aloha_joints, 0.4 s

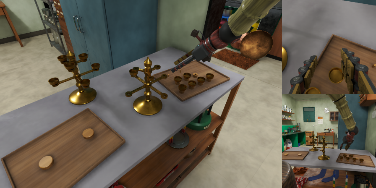R joints 43 33 41 63 69 40 65, 700 -394 919, 66 20 -72, 29 -96 0, 49. Torso joints 261. Camera 260 232 1348, 59 -51 -63, -67 -74 -2
[0.747, 0.578, 0.716, 1.107, 1.205, 0.693, 1.139, 0.37, 0.261]

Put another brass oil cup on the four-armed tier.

[0.784, 0.540, 0.786, 1.126, 1.384, 0.518, 1.140, 0.37, 0.261]
